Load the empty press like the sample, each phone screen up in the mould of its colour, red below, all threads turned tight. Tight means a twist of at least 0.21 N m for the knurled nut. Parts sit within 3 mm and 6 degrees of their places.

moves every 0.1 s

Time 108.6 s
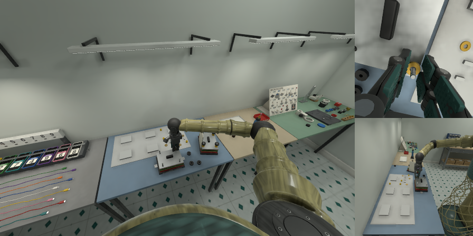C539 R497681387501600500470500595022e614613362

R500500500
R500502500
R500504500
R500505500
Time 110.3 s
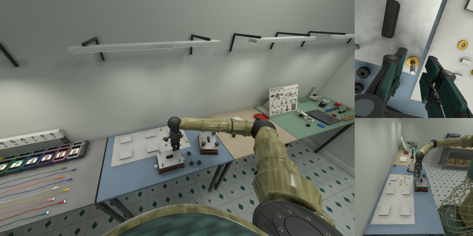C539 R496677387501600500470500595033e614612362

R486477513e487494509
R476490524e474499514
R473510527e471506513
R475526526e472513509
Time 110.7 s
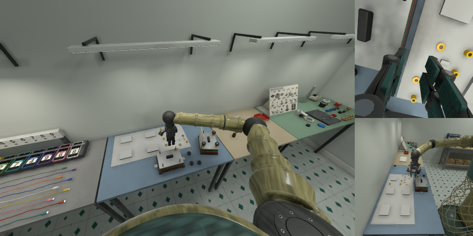C539 R487676397501600500470501595033e605611367

R478533523500500501500
R480532520
R482528517
R485523514
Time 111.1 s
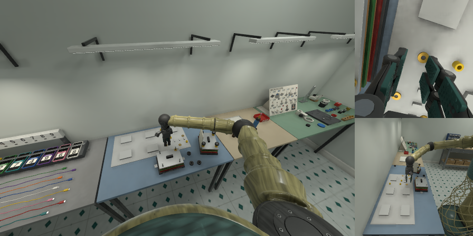C539 R478689406500600499470501595033e594617370

R490517510
R494512506e492509500
R497506503
hold
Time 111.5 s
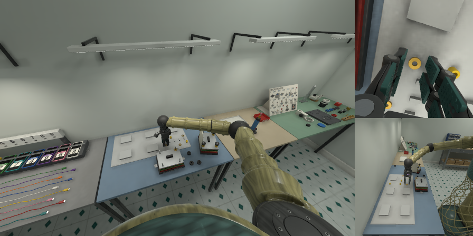C539 R476693408500600499470501595033e589620370

hold
hold
R500507501
R500514502
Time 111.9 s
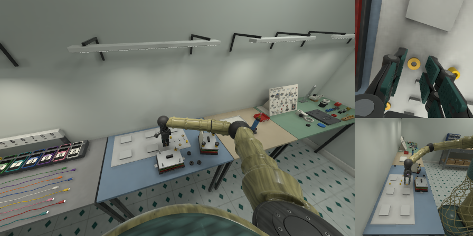C539 R476695409500600500470500595033e589620370

R499515501
R499511500
R500506500
R500502500
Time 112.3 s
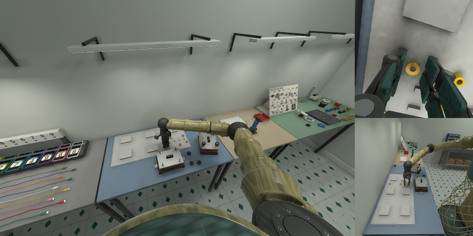C539 R476700409500600500470500595033e588622370

hold
R500500499500500500480
hold
hold
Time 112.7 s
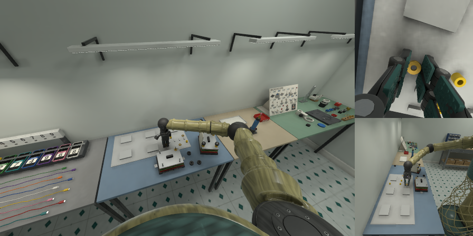C539 R476700409500600500470500595020e588622370

hold
hold
hold
R499491499
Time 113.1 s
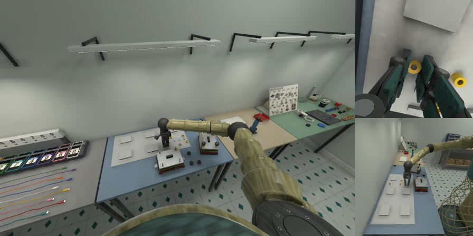C539 R476699409500600500470500595019e588622370

R499482497500500500490
R497474490e504493501
R495469482e504492501
R493465475e503489503
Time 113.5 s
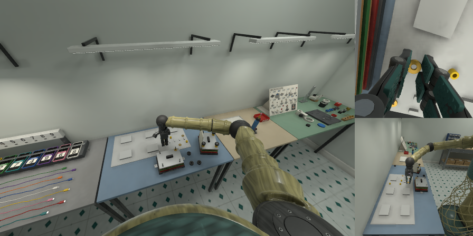C539 R474688403500600500470500595019e590619371

R492462470e503489503
R491464465
R490469464
R491480465
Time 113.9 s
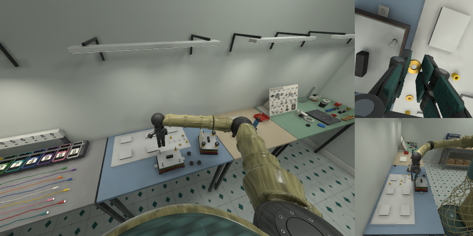C539 R470673388500600500470500595019e590614372

R492490467
R493497475e495505500
R495500483
R497501491
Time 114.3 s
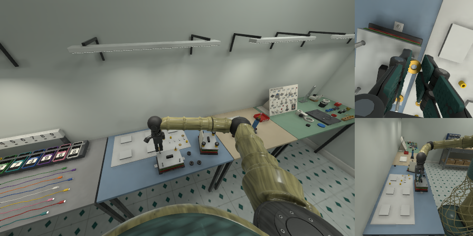C539 R468672378500600500470500595019e589614372

hold
hold
hold
R502501500499500502500
R503503500499500503500
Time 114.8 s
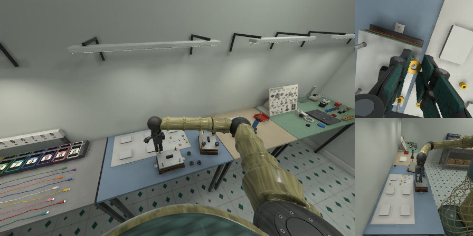C539 R468672378499600499470501595019e590615372

R503504500
R501505500
R499510500
R499514500
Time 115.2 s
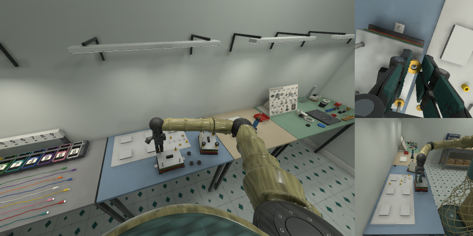C539 R469675378497600499470501595019e591616371

R500513500
R500511500
R500505500
hold
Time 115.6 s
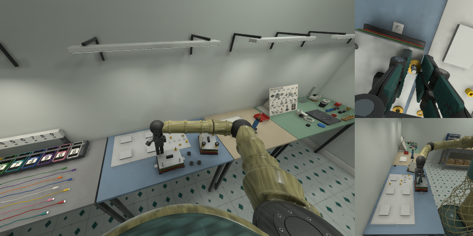C539 R469679378497600499470501595019e591618371

R500500500
hold
hold
R500502500e501505498
R501504500
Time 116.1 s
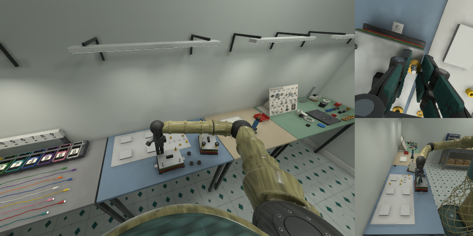C539 R469680378497600498470501595019e591618370

R500503501
hold
R498500499
hold
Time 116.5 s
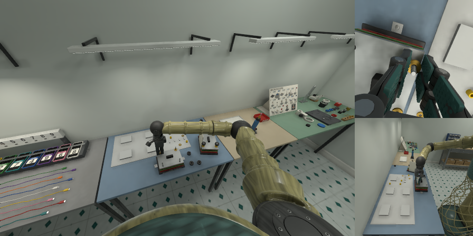C539 R469681378498600499470501595019e591619370

hold
R500500499
R501500499
R501501500
R500503501
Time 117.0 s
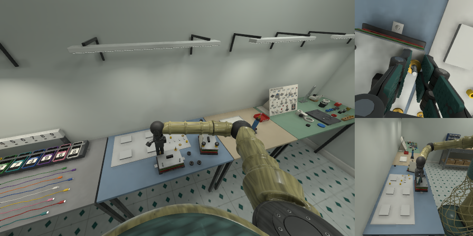C539 R469681378497600499470500595019e591619370

R499504500
R499505499
R500505499
R500505500
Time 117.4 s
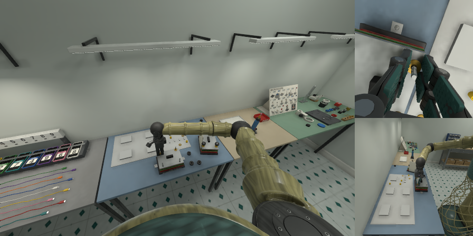C539 R469683378497600499470501595019e591620370

R500505500500500500513
hold
hold
R499502499
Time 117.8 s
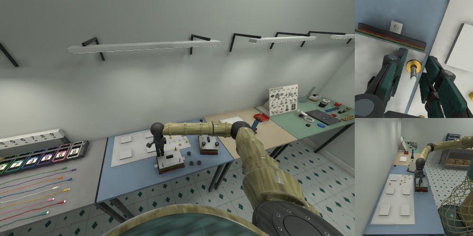C539 R469684379497600499470501595032e591620370

hold
hold
R500494499
R500485499
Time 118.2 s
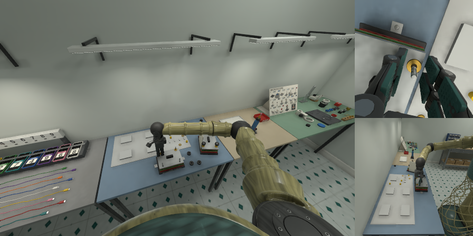C539 R469682378497600498470501595032e591620370

R502474502e503491502
R507470506e507488502
R520477517e517485499
R531488526500500499500e527488494
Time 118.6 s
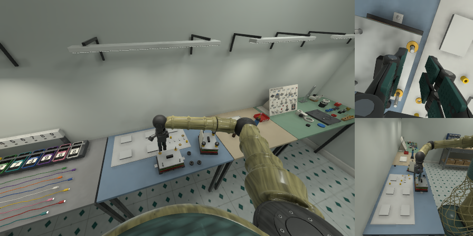C539 R476672384498600499470500595032e595614371

R538497532e529490491
R539505532e528493490
R536514531500500499500e524497490
R534523529e520500490
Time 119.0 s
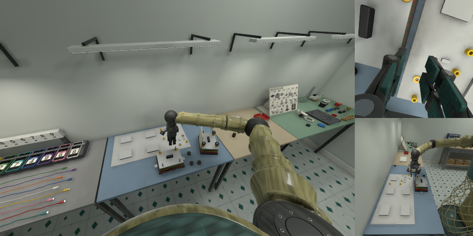C539 R492676398499600498470501595032e607611366

R530529526501500499500e516505490
R525532522e512508491
R520530517e508507493
R517524514e505506495
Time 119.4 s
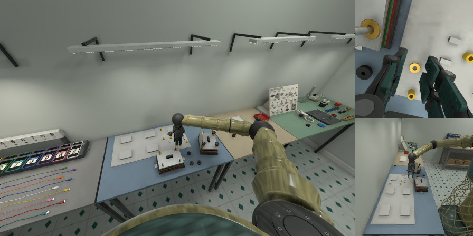C539 R502689407499600499470501595032e613614362

R512518510501500499500
R508512506
R504505503
R501501501
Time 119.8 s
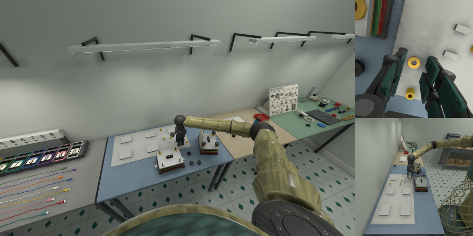C539 R506694410500600499470501595032e614615361

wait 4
R499499499
hold
hold
hold
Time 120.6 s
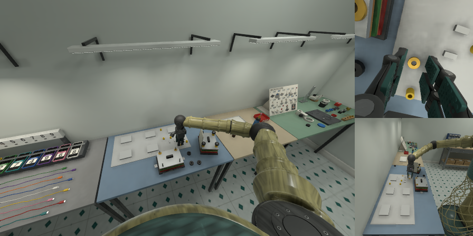C539 R506693410500600500470500595032e614615361

R499507500
R499514501
R500515501
R500511500
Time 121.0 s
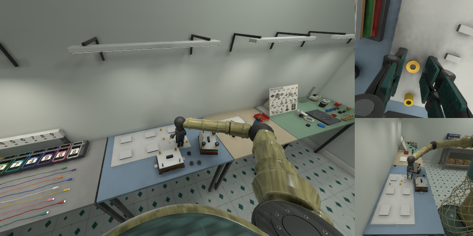C539 R505698410500600499470501595032e613616361

R500506499
R500502499
hold
R499500499500500500480
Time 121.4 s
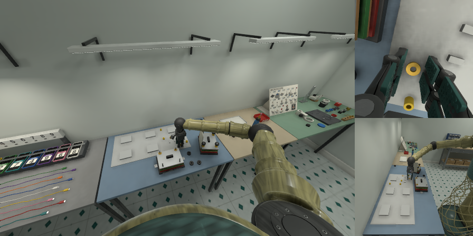C539 R505700410500600500470500595032e613617361

hold
hold
hold
R499502500
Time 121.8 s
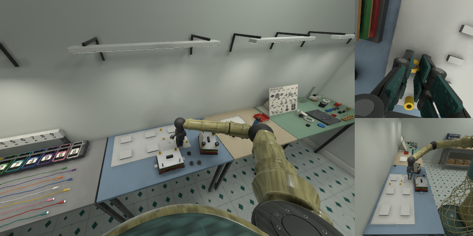C539 R505699410500600500470500595012e613617361

R499499501
hold
hold
hold
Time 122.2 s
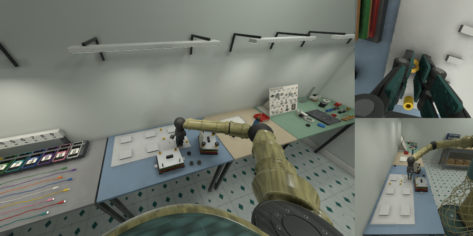C539 R505699410500600499470500595012e613617361

R500493500
R500487500500500500519
R500486499
R501489499501500500500
